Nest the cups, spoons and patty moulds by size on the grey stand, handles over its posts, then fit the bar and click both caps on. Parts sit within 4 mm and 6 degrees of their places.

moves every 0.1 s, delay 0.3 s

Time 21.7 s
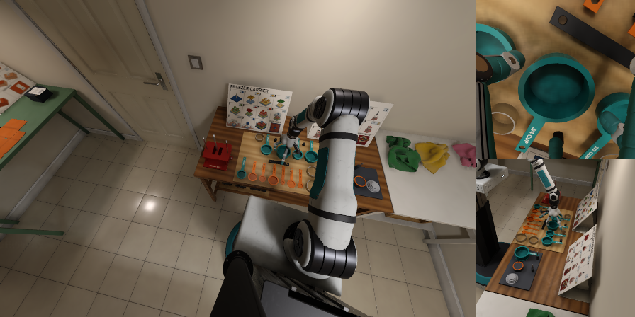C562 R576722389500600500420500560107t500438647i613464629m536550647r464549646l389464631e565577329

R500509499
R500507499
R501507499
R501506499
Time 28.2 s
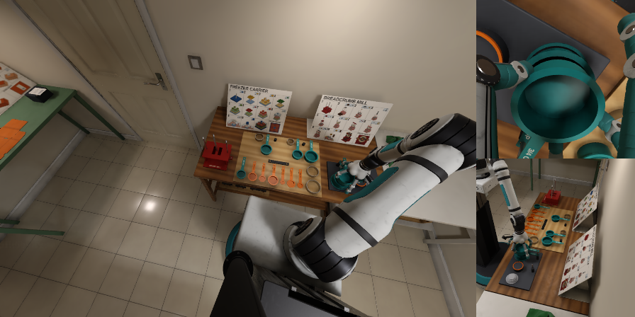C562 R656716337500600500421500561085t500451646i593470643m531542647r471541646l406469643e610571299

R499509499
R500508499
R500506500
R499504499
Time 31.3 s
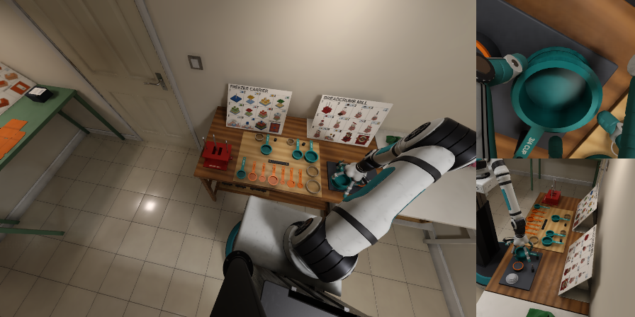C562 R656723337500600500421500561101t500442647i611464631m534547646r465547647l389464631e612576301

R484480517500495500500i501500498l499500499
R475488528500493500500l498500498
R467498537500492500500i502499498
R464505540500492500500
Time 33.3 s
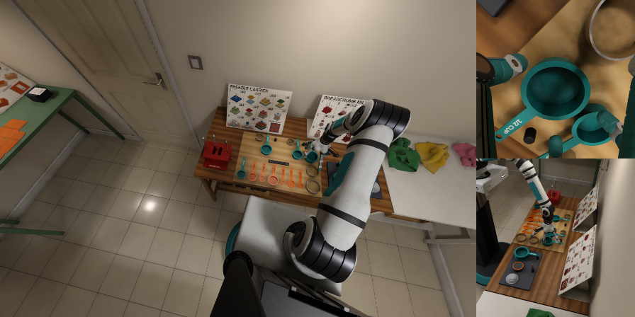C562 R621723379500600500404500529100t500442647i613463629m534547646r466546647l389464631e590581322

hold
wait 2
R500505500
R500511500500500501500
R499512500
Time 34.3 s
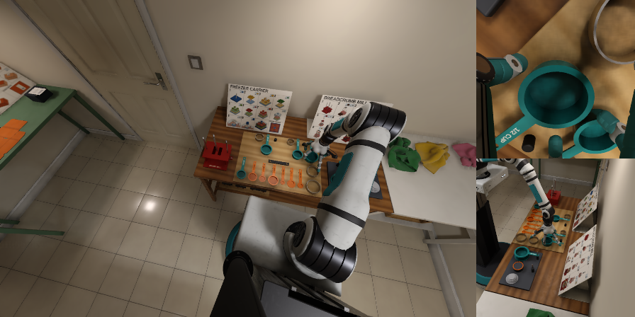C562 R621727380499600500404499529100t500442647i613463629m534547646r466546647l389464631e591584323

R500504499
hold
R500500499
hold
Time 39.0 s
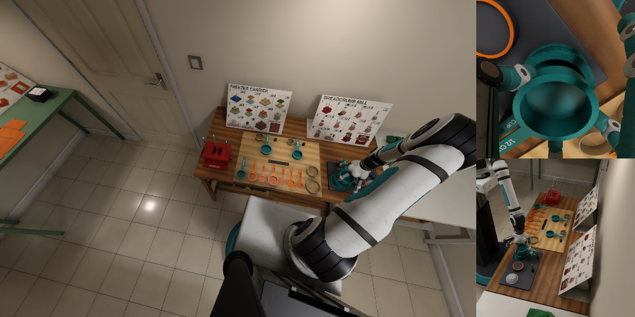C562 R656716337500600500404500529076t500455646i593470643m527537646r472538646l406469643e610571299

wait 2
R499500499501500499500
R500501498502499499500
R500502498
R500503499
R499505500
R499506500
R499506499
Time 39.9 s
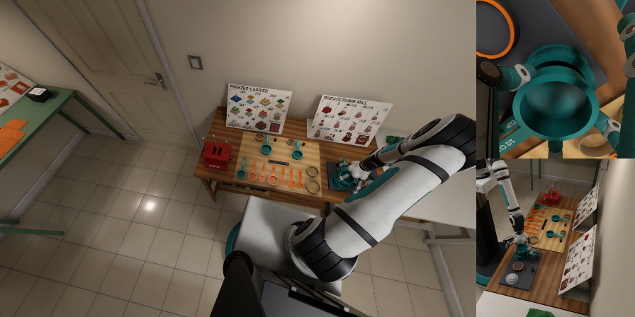C562 R656717337500600502404500529076t500455646i593470643m527537646r472538646l406469643e610571298

R499506499
R499504499
R500503499
R500502499
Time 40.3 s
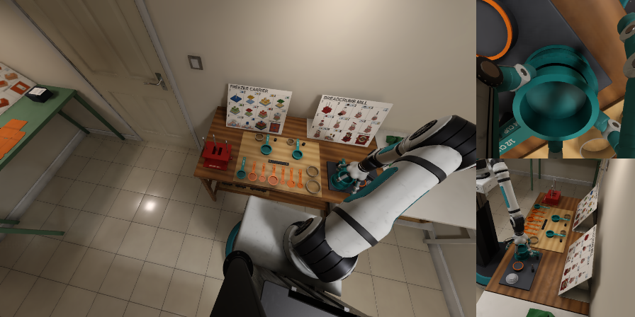C562 R656719337500600502404500529076t500455646i593470643m527537646r472538646l406469643e611573299

R499503499
hold
hold
hold
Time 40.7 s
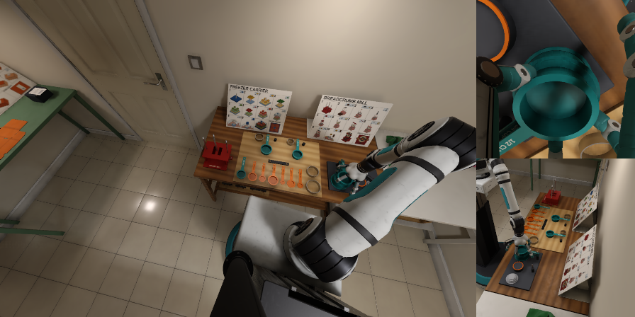C562 R656721337500600502404500529076t500455646i593470643m527537646r472538646l406469643e612574300

Rt500502500m498499500r502497500
R499500500t500499500m500499500r500499500
Rm500501500r500501500
Rm501501500r500501500
Rt500500499m501502500r499501500
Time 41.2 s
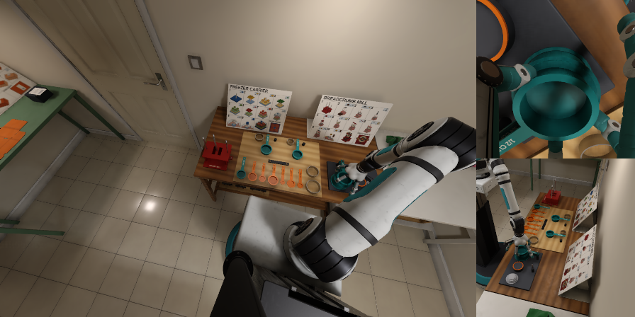C562 R656722337500600502404500529076t500455646i593470643m527537646r472538646l406469643e612575300

Rt500499500m501502500r499501500
Rt500495500i501500499m503505500r497504500l499500499
Rt500493500i510497494m505507501r497504500l490497494
Rt500495500i512496493m505508501r498504500l486495490
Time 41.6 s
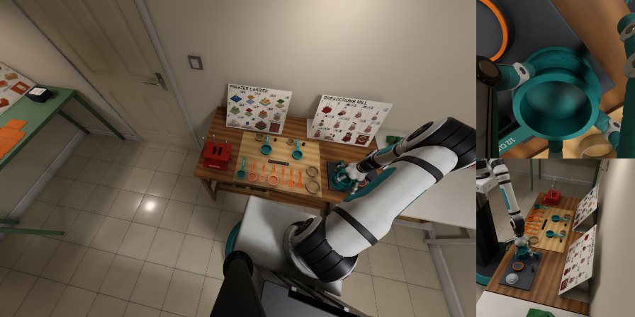C562 R656722337500600502404500529079t500453646i593470643m528538646r472539647l406469643e612575300

Rt500498500i515495490m502503501r499502500l486495490
Ri511496492m500499500l490497492
Ri507498494m499498500l494498495
R500500499i504499497l496499497
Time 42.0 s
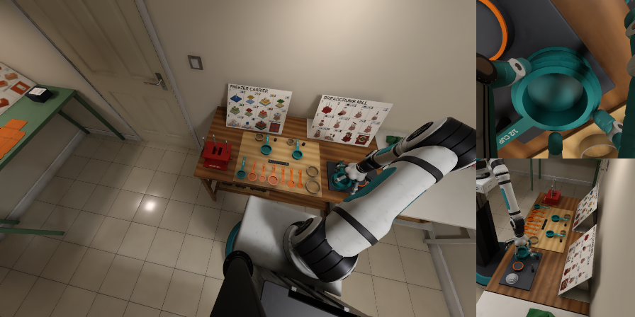C562 R656722337500600502404500529091t500447646i601467638m532544646r469542647l399467638e612575300

hold
R499497499i504499497
R499492499i503499497
R497486500500501500500
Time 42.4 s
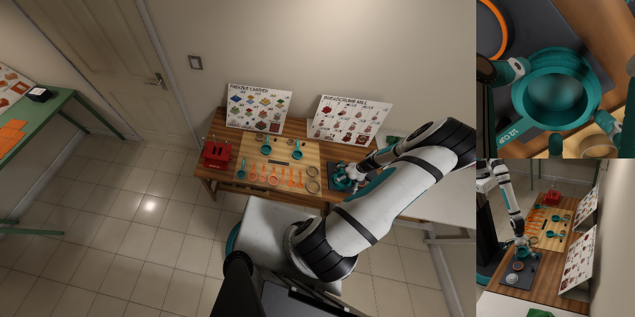C562 R656722337500600502404500529091t500446646i610464632m532544647r469543647l388464630e612575300

R494479502
R484478507500502500500
R471483514500503500500
R460491519500503500500
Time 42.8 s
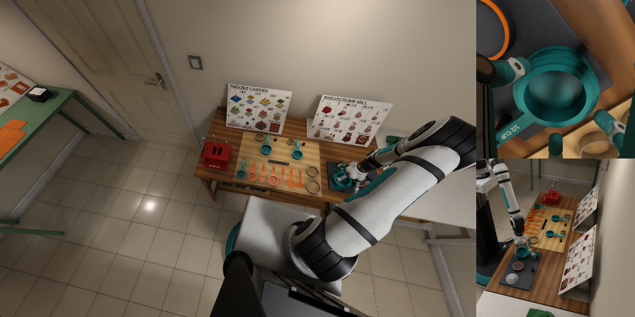C562 R656720337500600502404500529091t500446646i613464629m532543647r469543647l387463629e611573299

R454498523500503500500
R452502524500503501500
R451503524500503501500
R452503523500503501500
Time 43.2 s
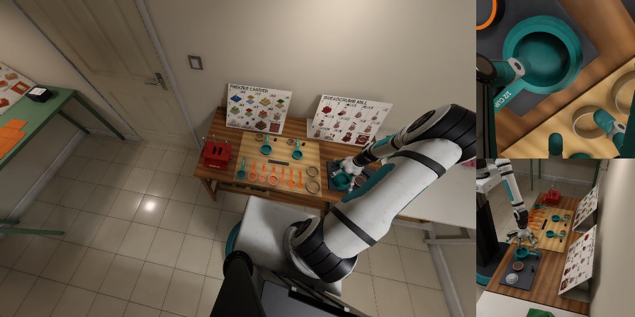C562 R645713343501600502405500533091t500446646i613463629m532543647r469543647l387463629e604566302

R452504523500503500500
R451504524500503500500
R451504524500503501500
R452504524500503501500
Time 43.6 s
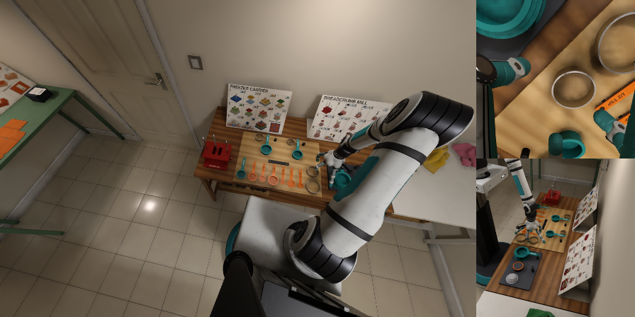C562 R625714353500600501407500537091t500446646i613463629m532543647r469543647l387463629e593564309

R453504524500503501500
R453503524501503500500
R452503523501503500500
R452503523500503501500
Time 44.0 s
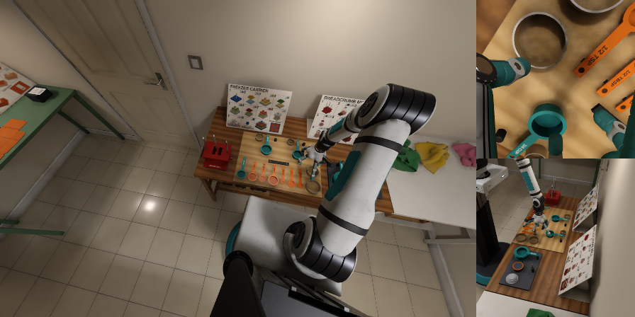C562 R604716364501600500409500541091t500446646i613463629m532543647r469543647l387463629e582566317

R453504524500503501500
R453504524500503501500
R453504523500503501500
R454503522500503501500
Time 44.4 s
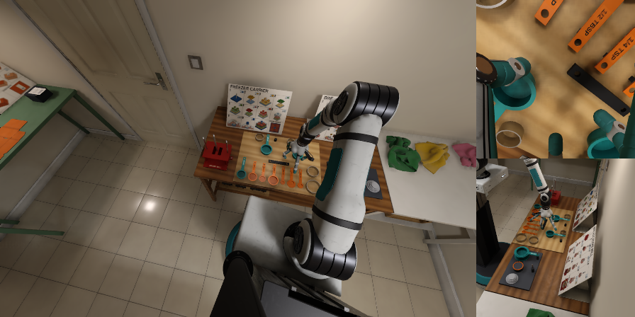C562 R584718375501600501411500546091t500446646i613463629m532543647r469543647l387463629e570568323

R456503522501503500500
R461503519501504500500
R467504515500503501500
R477505511500502501500
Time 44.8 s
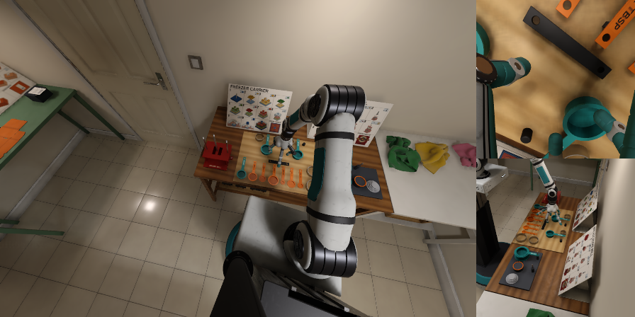C562 R563720386500600500413500550091t500446646i613463629m532543647r469543647l387463629e558573328

R487507507500502501500
R494505503
R498502500
R500499498501500500500
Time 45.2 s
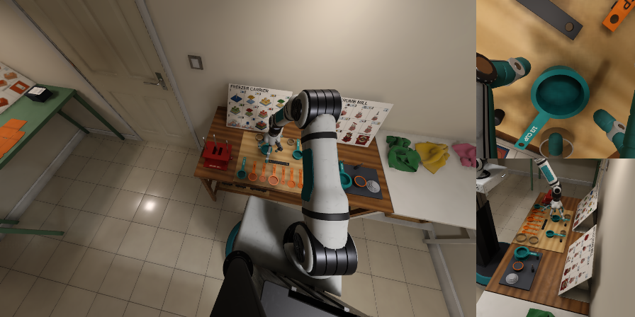C562 R549722393501600500416501554091t500446646i613463629m532543647r469543647l387463629e550579331

R501499498
hold
R501502499
R501507499
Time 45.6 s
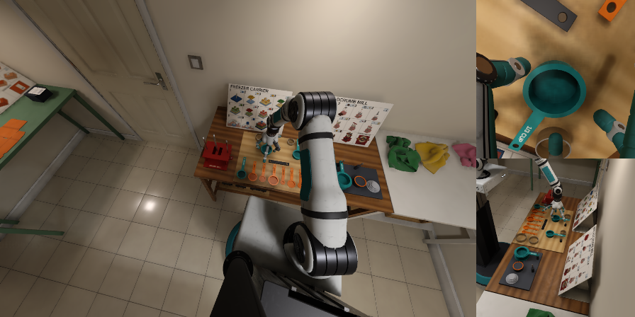C562 R547724394500600500416500555091t500446646i613463629m532543647r469543647l387463629e549580332

R501511499
R501510499
R501508499
R501507499
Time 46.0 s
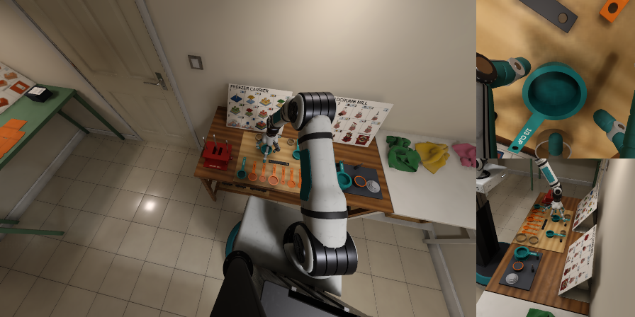C562 R547726394500600500416500555091t500446646i613463629m532543647r469543647l387463629e549582332

R501506499
R501505499
R500503499
hold
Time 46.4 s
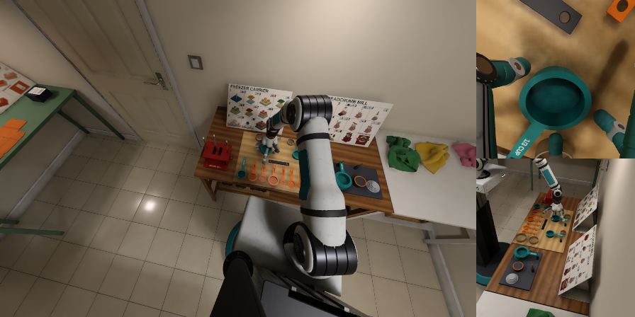C562 R547730394500600500416500555091t500446646i613463629m532543647r469543647l387463629e549585333

hold
hold
hold
R501499498
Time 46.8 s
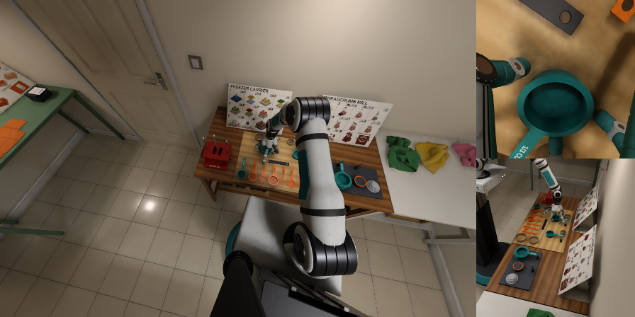C562 R547732394500600500416500555091t500446646i613463629m532543647r469543647l387463629e549587334

R502499498
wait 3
Rt500503500m498497500r502497500
Rt500507500m496494500r504494500
Rt500510500m494492500r506492500
Rt500511500m493491500r507491500
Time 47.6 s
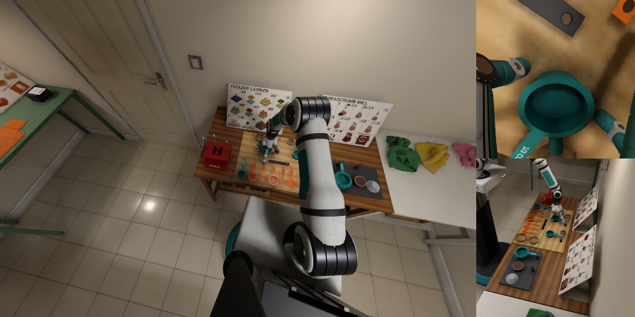C562 R548732394500600500416500555091t500447646i613463629m532543647r469543647l387463629e549586334

Rt500511500m493491500r507491500
Rt500501500i499500501m499499500r501498500
Rt500503499i496501504m499498499r501497499l502501502
Rt500504498i494502505m498497498r502497498l505502505
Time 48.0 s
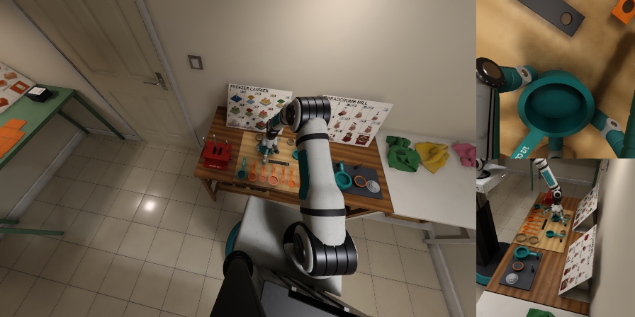C562 R548732394500600500416500555070t500458646i613463629m525535647r475535647l387463629e549586334

Rt500507498i494502505m497495498r504495498l507502506
Ri494502505m497495499l507502506
Ri494502505l505502504
Ri494502505l504501503
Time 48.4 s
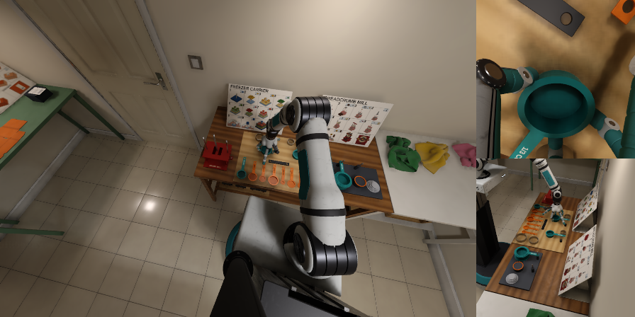C562 R548732394500600500416500555067t500458646i609465633m525534646r475534646l390465632e549586334

Ri494502504r503496499
Ri498501502l503501502
hold
Ri498500501l503501502
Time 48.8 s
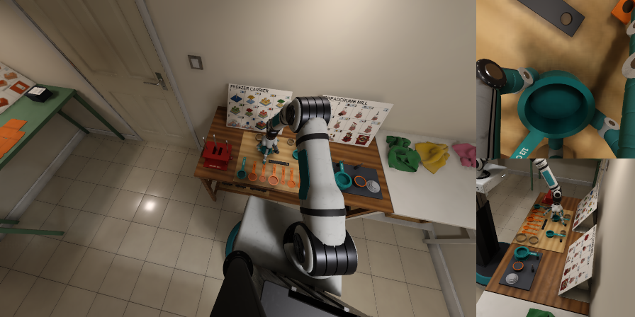C562 R548732394500600500416500555066t500459646i602467638m525534646r476533646l397467638e549586334

R501496499i499500500l503501502
R501492498
R505488496i498501501l503501501
R513486492i496501502l502501501
R523486488l502501501
